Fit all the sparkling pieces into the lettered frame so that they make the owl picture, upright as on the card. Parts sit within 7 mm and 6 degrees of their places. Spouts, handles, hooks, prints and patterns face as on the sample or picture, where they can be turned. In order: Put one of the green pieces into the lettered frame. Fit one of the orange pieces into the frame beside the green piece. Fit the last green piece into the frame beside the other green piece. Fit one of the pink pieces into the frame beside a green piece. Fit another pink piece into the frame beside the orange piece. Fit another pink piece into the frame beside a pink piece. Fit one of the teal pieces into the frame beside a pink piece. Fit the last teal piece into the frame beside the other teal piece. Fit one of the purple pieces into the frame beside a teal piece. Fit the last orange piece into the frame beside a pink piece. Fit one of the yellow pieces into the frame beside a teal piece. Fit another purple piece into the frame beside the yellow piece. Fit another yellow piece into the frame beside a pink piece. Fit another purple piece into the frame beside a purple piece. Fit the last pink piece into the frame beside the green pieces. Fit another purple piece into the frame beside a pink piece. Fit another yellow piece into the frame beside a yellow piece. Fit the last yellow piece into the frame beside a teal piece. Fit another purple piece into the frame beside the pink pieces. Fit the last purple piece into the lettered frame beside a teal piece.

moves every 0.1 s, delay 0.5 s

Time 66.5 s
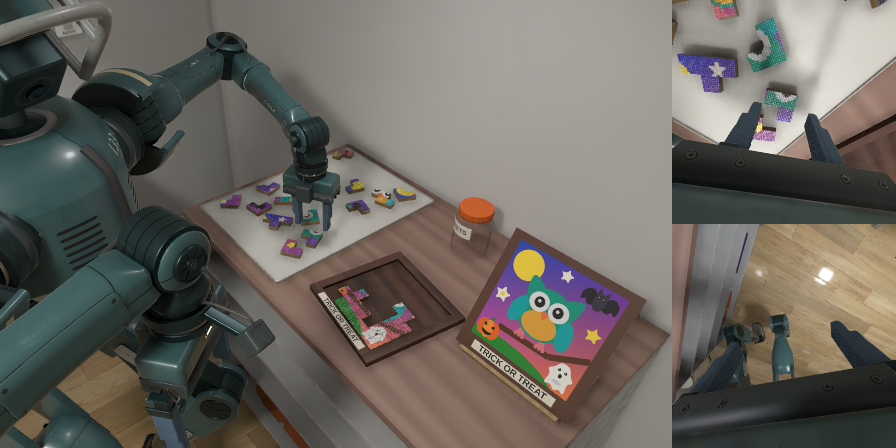C537 R463628336500600500479500402110e415585279 L486678479500600500593500463055e438604534

hold
hold
L501505500
L501511499
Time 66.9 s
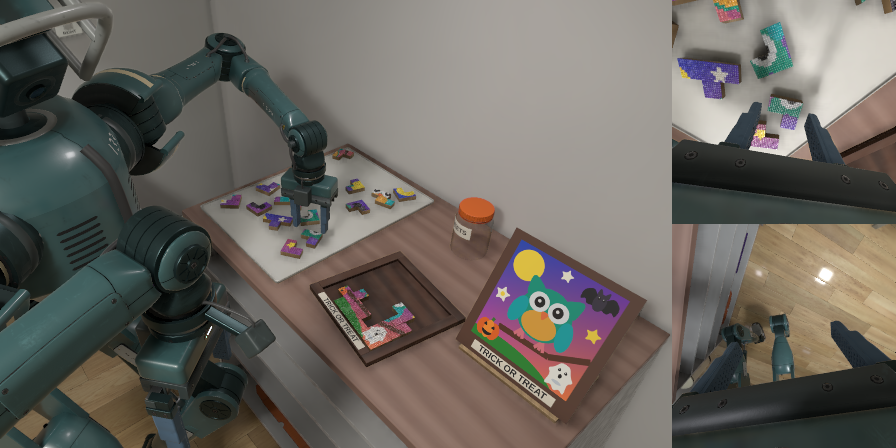C537 R463628336500600500479500402110e415585280 L485680480499600500593501463055e438605534

L500512500501499500500
L501510500
hold
L500502500
hold
L500500500499500500487
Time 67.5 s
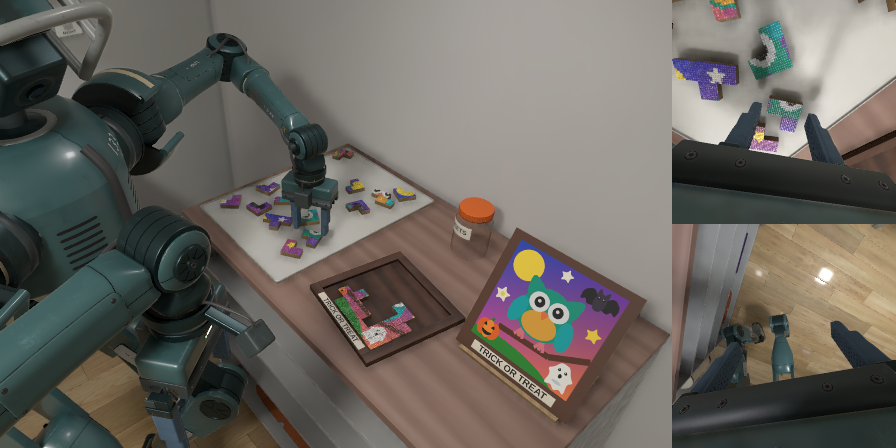C537 R463628336500600500479500402110e415585280 L485683480499600500593501464055e440605534

hold
L500499500500500500500
hold
L500500500500500500497
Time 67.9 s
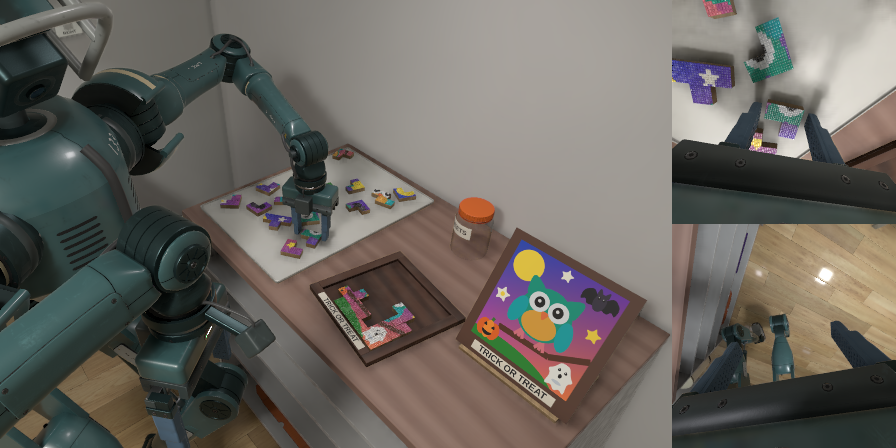C537 R463628336500600500479500402110e415585280 L486685480499600501593501464055e441605533

hold
hold
L500491500
L500484500500501500500
L502485498500504500500
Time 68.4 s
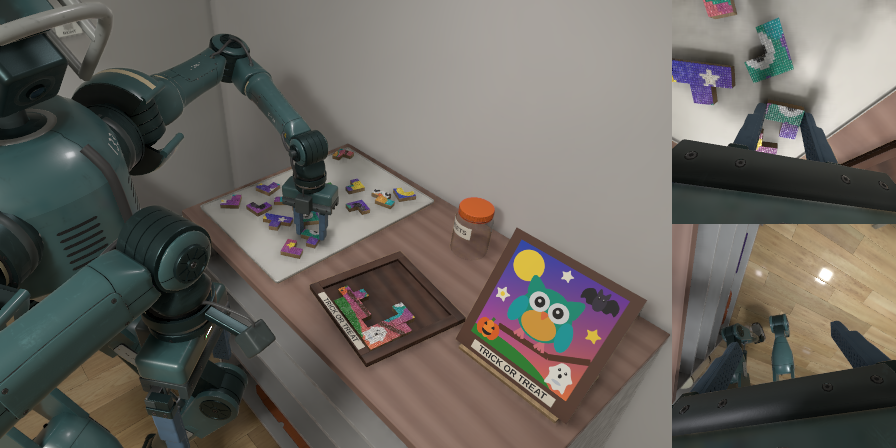C537 R463628336500600500479500402110e415585280 L486685480499600500593501464044e440605533

L504491496500509500500
L507493493500515500500
L508495491501519500500
L510496489501523500500
L512498488500528500500
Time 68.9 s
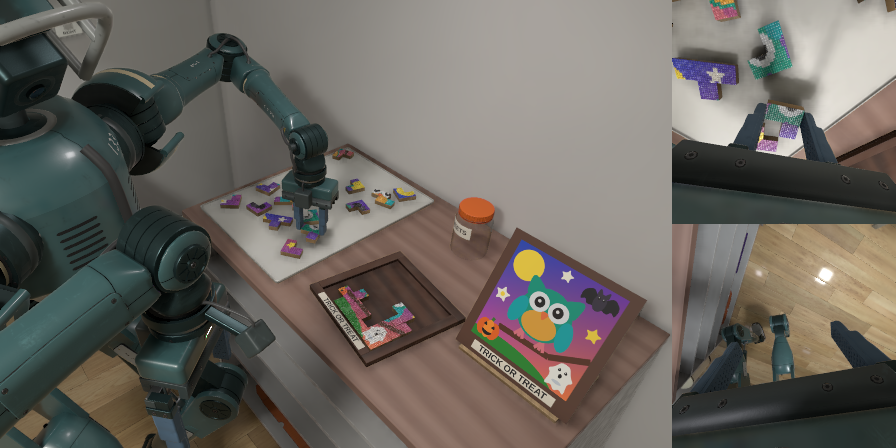C537 R463628336500600500479500402110e415585280 L486680480499600500592501462044e439605534

L514499487499531499500
L514499486500531499500
L514499485500532500500e520493487
L514500485500532500500e520492486
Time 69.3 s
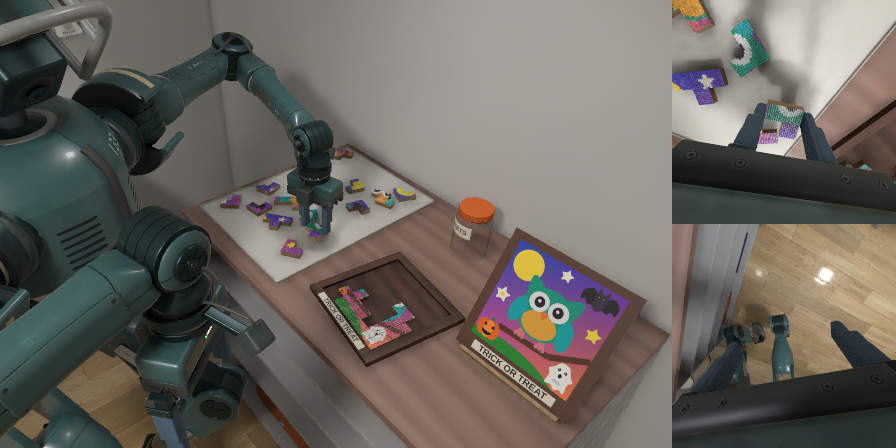C537 R463628336500600500479500402110e415585280 L489678476499600501578501437044e445603532

L514499486500532499500
L514499485500532499500
L514499485500532500500
L514499485500532500500
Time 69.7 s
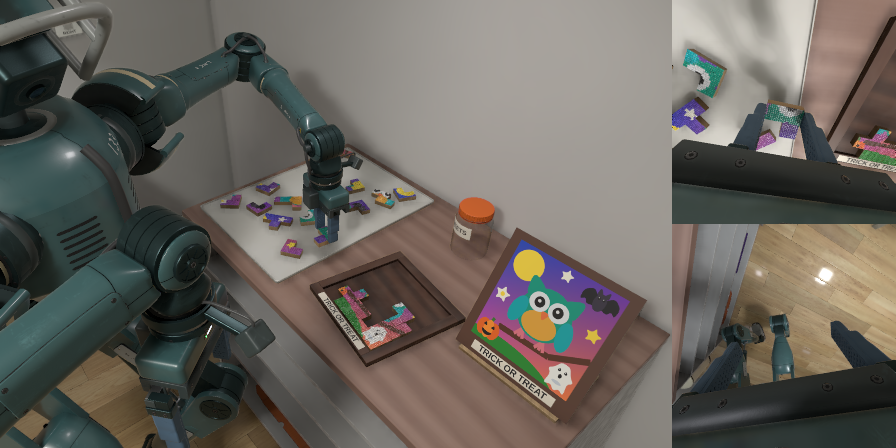C537 R463628336500600500479500402110e415586280 L496678470500600500540501408044e453601527

L514500486500533499500
L514500486500533499500
L514499485500532500500e515496485
L514499485500532500500e514496485
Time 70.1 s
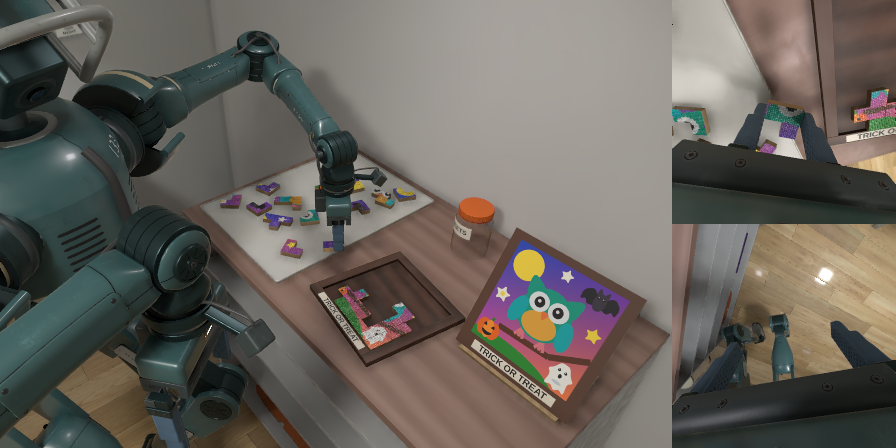C537 R463628336500600500479500402110e415586280 L502677463500600500492500400044e460600521

L514500486500532500500e513497485
L514500486500532500500
L514499485500532499500
L514499486500533499500
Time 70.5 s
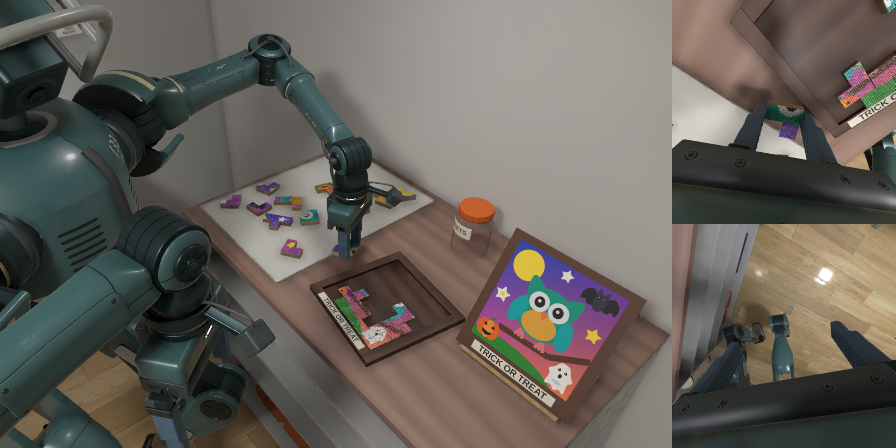C537 R463628336500600500479500402110e415585280 L508677457500600500445500416044e467599515

L514499486500533500500
L514500485500532500500
L514500485500532500500
L514499486500532500500
